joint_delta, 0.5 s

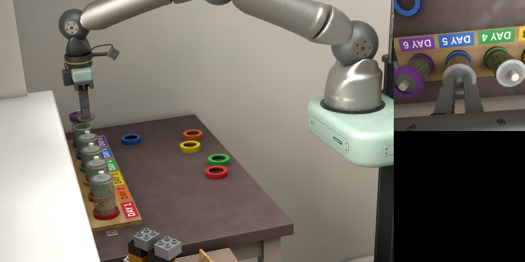R joints 7 58 -12 52 11 71 -17, 715 -149 139, 0 0 -100, 0 100 0, 11. Torso joints 480. Camera 842 1422 659, -24 -90 -36, -96 28 -5

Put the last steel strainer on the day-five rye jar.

R505529502461502506502497
